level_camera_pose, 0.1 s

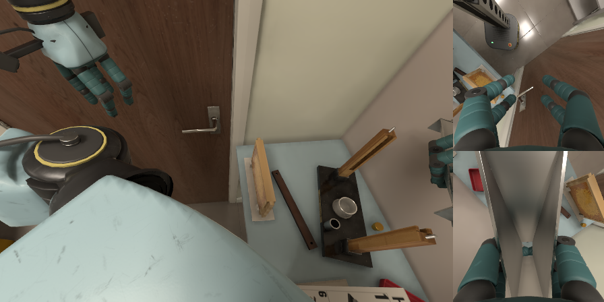R 401 307 150, -8 100 -2, -83 -5 55, 0, tips 18 -7 128, 19 3 127, -19 5 127, -19 -5 128. L -221 229 269, 0 100 0, -83 0 56, 41, tips 19 29 131, 19 -29 131, -19 -29 131, -19 29 131. Base. Camera 1520, 0 84 55, 100 0 0
R600577288492600498417495555000t500500500i500500500m500500500r500500500 L445557317500600500417500556041t500500500i500500500m500500500r500500500 B500500500

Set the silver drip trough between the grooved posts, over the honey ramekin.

R600583294494600499407494536000t500513494i500479487m500477486r500524485
